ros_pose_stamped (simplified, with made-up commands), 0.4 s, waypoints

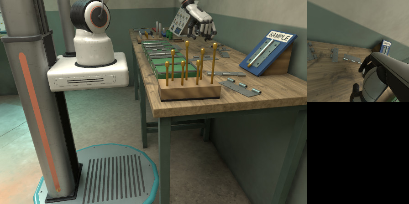R 612 281 893, -4 7 -100, 75 -66 -7, 28, tips 23 32 155, 24 101 156, 9 62 105, -14 57 94, -30 55 84. Base. Camera 165 -906 1118, 13 89 -43, 99 -16 -2
pose: {position: {x: 0.6117, y: 0.2813, z: 0.8933}, orientation: {x: -0.911, y: -0.411, z: 0.002, w: 0.040}}
gripper: {position: 0.0280}
thumb: {thumb_x: 0.0229, thumb_y: 0.0321, thumb_z: 0.1548}
index: {index_x: 0.0235, index_y: 0.1012, index_z: 0.1561}
middle: {middle_x: 0.0090, middle_y: 0.0617, middle_z: 0.1055}
ring: {ring_x: -0.0140, ring_y: 0.0571, ring_z: 0.0937}
little: {little_x: -0.0301, little_y: 0.0553, little_z: 0.0844}
base: {forward: 0.0000, left: 0.0000, turn_left: 0.000}

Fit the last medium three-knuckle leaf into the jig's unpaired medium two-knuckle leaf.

pose: {position: {x: 0.7297, y: 0.2191, z: 0.8579}, orientation: {x: -0.811, y: -0.584, z: 0.004, w: 0.021}}
thumb: {thumb_x: 0.0230, thumb_y: 0.0319, thumb_z: 0.1548}
middle: {middle_x: 0.0091, middle_y: 0.0617, middle_z: 0.1056}
ring: {ring_x: -0.0145, ring_y: 0.0570, ring_z: 0.0939}
little: {little_x: -0.0300, little_y: 0.0557, little_z: 0.0839}
base: {forward: -0.0001, left: 0.0000, turn_left: 0.000}
